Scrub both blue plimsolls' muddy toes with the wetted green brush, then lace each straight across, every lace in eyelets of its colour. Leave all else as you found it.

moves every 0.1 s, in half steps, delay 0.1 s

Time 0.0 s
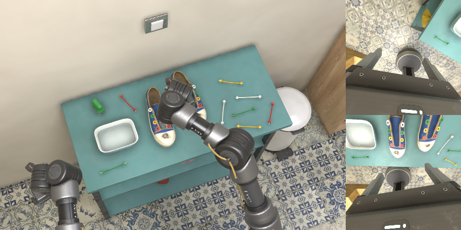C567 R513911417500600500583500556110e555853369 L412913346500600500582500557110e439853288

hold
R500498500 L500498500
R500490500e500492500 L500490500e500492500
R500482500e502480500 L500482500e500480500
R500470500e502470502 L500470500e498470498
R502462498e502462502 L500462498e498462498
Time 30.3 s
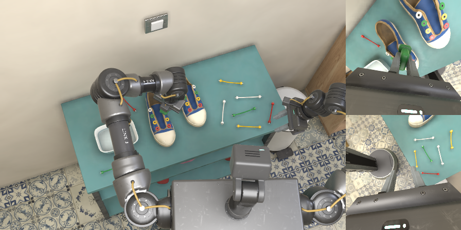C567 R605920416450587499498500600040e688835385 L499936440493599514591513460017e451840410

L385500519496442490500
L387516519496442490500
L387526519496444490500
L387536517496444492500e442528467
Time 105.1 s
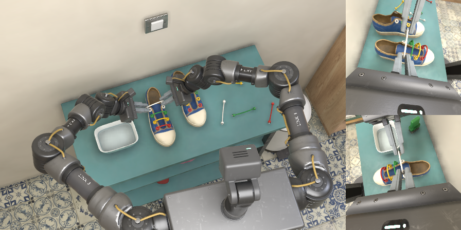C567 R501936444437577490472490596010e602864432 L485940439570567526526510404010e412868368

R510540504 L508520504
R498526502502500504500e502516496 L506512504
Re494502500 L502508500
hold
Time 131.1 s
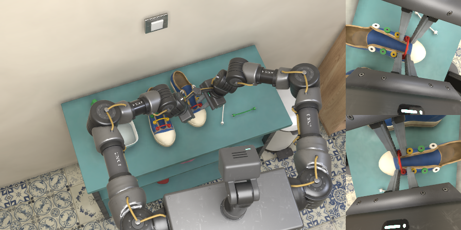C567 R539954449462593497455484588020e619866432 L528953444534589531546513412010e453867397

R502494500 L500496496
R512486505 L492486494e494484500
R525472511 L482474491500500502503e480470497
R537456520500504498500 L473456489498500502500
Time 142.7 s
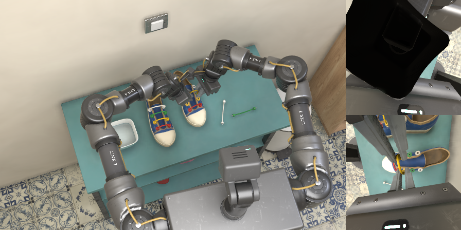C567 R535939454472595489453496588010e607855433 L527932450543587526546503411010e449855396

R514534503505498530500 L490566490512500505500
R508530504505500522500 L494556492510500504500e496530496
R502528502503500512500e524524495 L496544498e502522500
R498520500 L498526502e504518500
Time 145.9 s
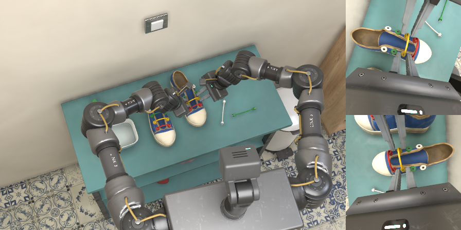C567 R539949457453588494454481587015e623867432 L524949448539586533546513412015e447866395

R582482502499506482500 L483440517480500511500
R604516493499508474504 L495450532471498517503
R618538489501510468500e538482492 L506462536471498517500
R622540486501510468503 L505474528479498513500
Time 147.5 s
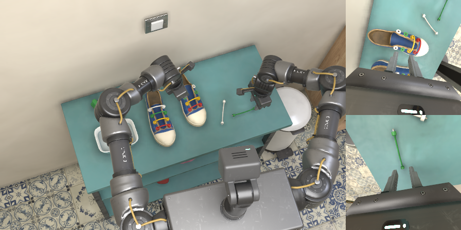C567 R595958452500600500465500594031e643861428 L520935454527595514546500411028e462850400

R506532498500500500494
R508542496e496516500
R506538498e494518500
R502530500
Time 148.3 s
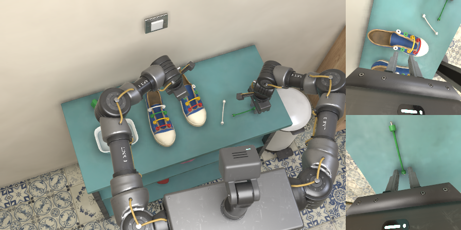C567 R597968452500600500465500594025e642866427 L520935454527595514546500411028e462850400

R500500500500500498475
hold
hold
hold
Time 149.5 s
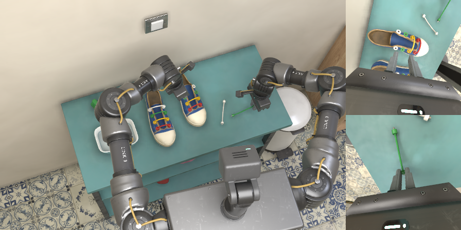C567 R594959451499600500465500594010e643861428 L520935454527595514546500411028e462850400

R432400507491496514500
R420404512489496521500
R414408512487496525500
R413412514487496527500
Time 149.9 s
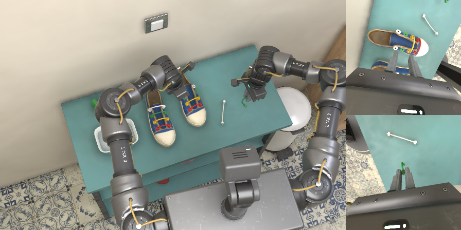C567 R582940452490599495463501593010e640851429 L520935454527595514546500411028e462850400

R405418516487494529500
R395428517487494531500
R387444519485494533500
R379462522486494535500
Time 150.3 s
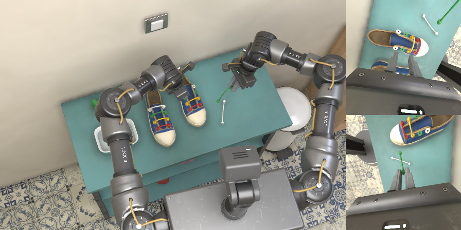C567 R564924455473595486459502591010e633846431 L520935454527595514546501411028e462850400

R381480521486494535500
R393490519487494533500
R413494516491496528500
R436498511493498520500
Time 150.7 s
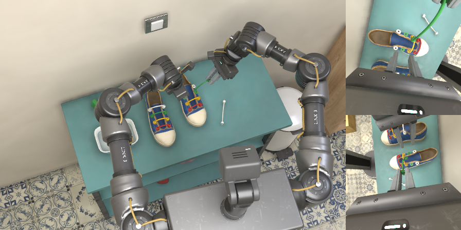C567 R540919459452584474454501589010e616851433 L520935454527595514546500411028e462850400

R460498508497500512500
R482498503498500506500
hold
R502500500
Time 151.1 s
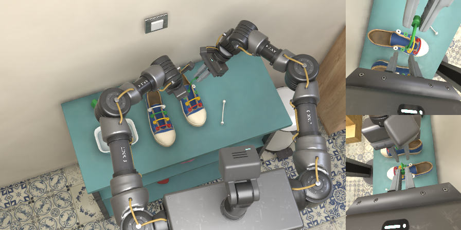C567 R533918461446579472454500589010e613852433 L520935454527595514546500411028e462850400

hold
hold
hold
hold
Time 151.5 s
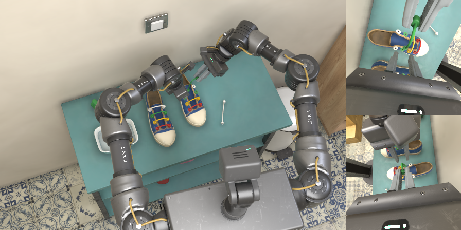C567 R533918461445579472454500589010e613853433 L520935454527595514546500411028e462850400

hold
hold
L512500505498500498496
L523500511496500496494
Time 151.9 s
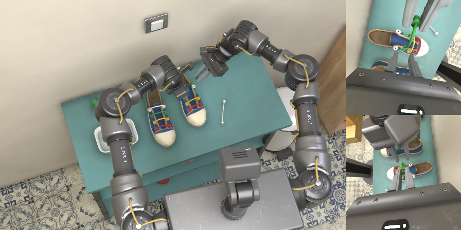C567 R533918461445579472454500589010e613852433 L520935454527595514546500411028e462850400

L531498515494500496500
L527498513
L516498507496498498500
L506500502
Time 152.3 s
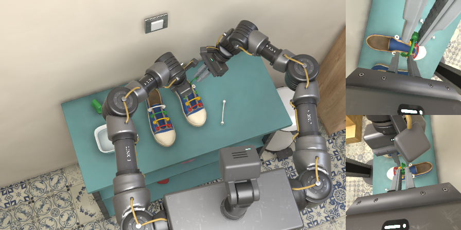C567 R533919461445579472454500589010e613852433 L525935457529595511546497411022e469851402

L500500500500500500500
hold
hold
L502498500500500500478
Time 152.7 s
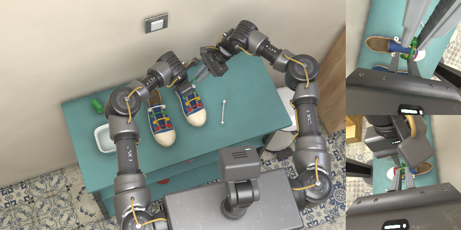C567 R533918461445579472454500589010e613852433 L525935457529595511546496411022e469851402

hold
hold
hold
R500502498 L498498500
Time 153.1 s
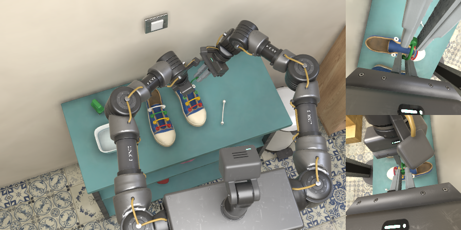C567 R533918461445579472454500589010e613852433 L526935457529595511546496411010e469851402

R500520498498500504500 L500486500506500494500
R500540500496500508500 L500472500509500488500
R500554500494500510500 L498458500513500481500
R498556500495500512500 L498454498515500479500
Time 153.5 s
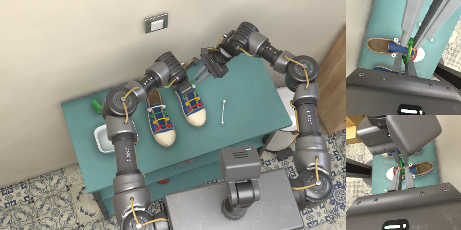C567 R533923461443577470454500589010e613858433 L526931457534593515546497411010e462850401

R498554498494500510500 L498458498513500481500
R500546500494500510510 L500466498511500483500
R500528500 L500480500
hold
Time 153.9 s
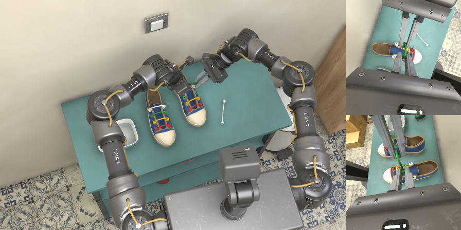C567 R533932461438572468453500589014e613864433 L525924457543588522546499411010e453850398

hold
hold
R504500502504500492500
R506502502509500484503e496474504
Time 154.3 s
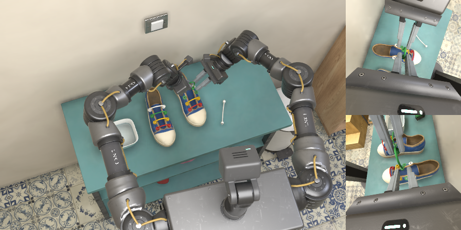C567 R533934461438571467453500589020e613865433 L525923457545587523546500411010e452850398

R506502504513500475500
R508502504515500469505
R508502506517500467500
R510504504519500467500
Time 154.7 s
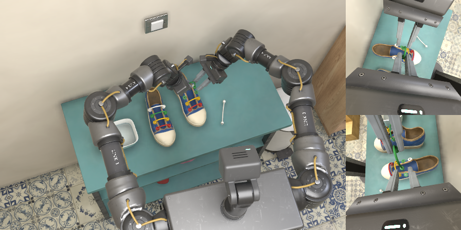C567 R534934461448581473454500589025e610860433 L525923457545587523546500411010e452851398

R512504505517500467500
R510500506517500467503
R510500506513500473500
R506500502511500479500
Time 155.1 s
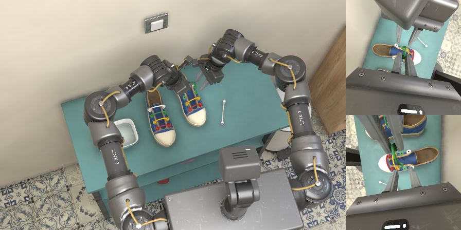C567 R536935463470594484454500589028e601852433 L525923457545587523546500411010e452851398

hold
hold
R502500500
hold
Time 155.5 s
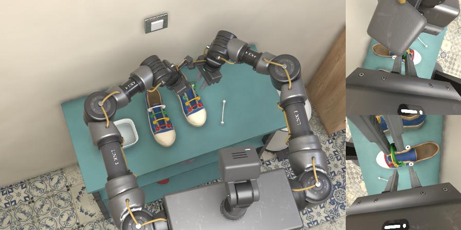C567 R537935463476596488454500589028e599851433 L525923457545587523546500411010e452851398

hold
R488498493500500500496
R477498487498500500494
R471498483
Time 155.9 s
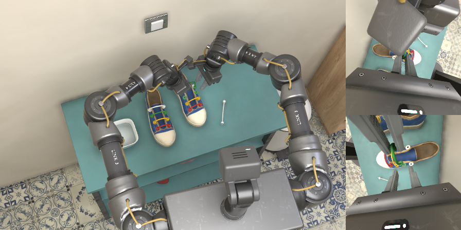C567 R537935463476596488454500589026e599851433 L525923457545587523546500411010e452851398

R473498485498500502500
R484498491
hold
hold
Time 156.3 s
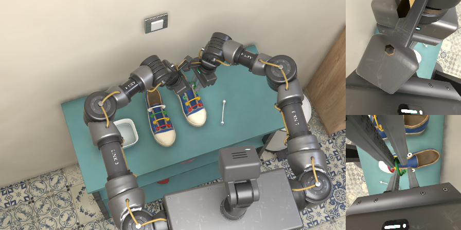C567 R532935460475596486454501589022e596851432 L525923457545587523546500411010e452851398

R500500500500500500478
hold
hold
hold
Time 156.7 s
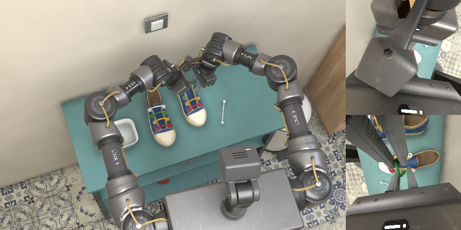C567 R532935460475596486454501589011e596851432 L525923457545587523546500411010e452851398

R502500500 L500502498
R506508502498498510500 L496522496506500496500
R512518503499498522500 L490544492510500492500
R516528507500496534500 L486564491513500487500
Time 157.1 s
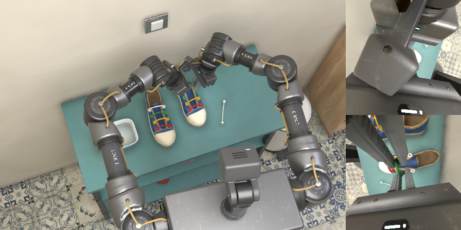C567 R532935460474595486453500588010e597852432 L525924456545586524546500411010e451852397

R518530509500496538500 L486568491515500487500e453566474
R520530509500496540500 L486570491517500487500e457566472
R516528505500498536500 L488564491516498489500e465556474
R508530504499498526500 L492554494510498492500e479548481
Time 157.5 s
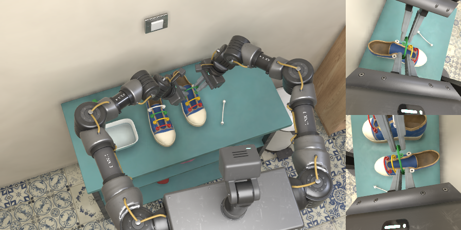C567 R535940462453587484452490587010e614861433 L523937455552580532546505411010e442864393

R500528502501500514500 L500538500506500496500e498538492
R496518502 L500520504e504520498
R498508500 Le502506500
R500500498500500500500
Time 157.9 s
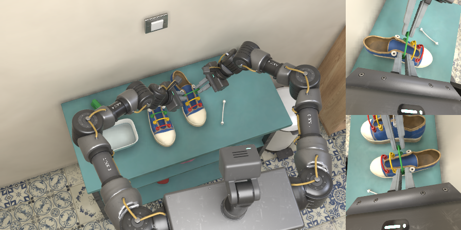C567 R536946462443580484453484587010e619868432 L522946455554576536547508412010e440872390

hold
hold
hold
R498506498 L502506502498500500500
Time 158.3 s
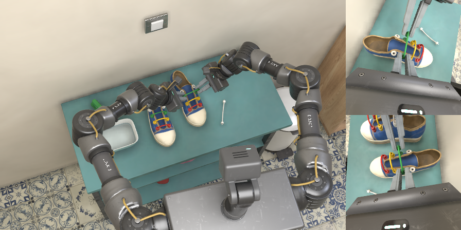C567 R536946462443580484453484587010e619868432 L522946454554576536547508412010e440871390

R494512498500498498500 L504510504498500502500
R494514498 L504514506498500502500
R494514498500500498500 L504514506
R494516498 L504518504
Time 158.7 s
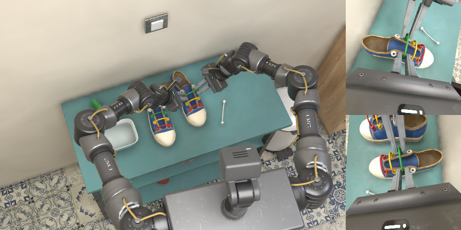C567 R535947462443581484452484587010e618869432 L522947455554577535547508412010e442872391

R490522498 L506520504
R488528499 L508526508
R486532499 L510530508
R488530499 L510528508
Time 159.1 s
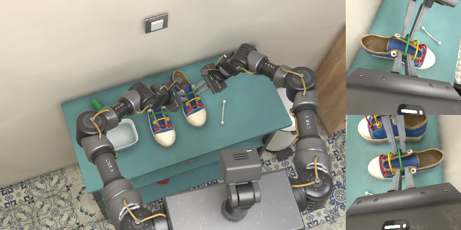C567 R535949462443581485453484587010e616870432 L523949456553577536547508412010e443874391

hold
hold
R494514500 L504512504498500500500
R500504502500500500510 L502502500500500500510
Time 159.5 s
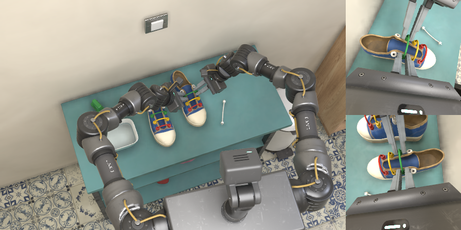C567 R535949462443581485453483587010e616870432 L523949456554576536547509412010e443874391

R500502504500500500505 L500500498500500500505
hold
hold
R502492498 L498494498
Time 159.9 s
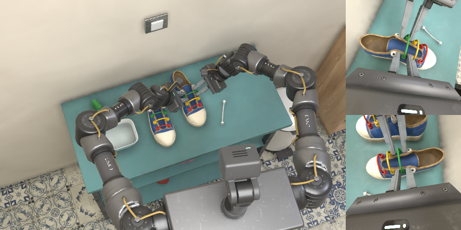C567 R535950462443581485453484587015e617870432 L523949456553576536547509412015e442874391

R514484503 L490486492
R529472511502500500503 L477472487498500500503
R537460514506496496500 L471452487496500504500
R541456510510488492506 L472438493492500510506e490438506
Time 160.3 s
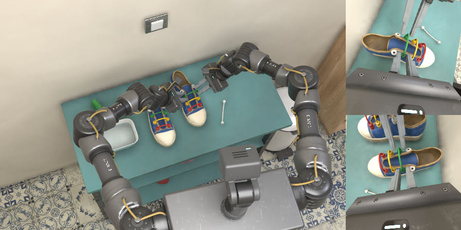C567 R538946463443581485453483587018e621867432 L520946454553577536547508412018e438871389

R544484502519472483500 L486446509481500525500e546414536
R552520494529460475504 L497462522470498539503
R558546489534450466500 L505474530464498546500
R562550489534446464503 L503476528466498542500
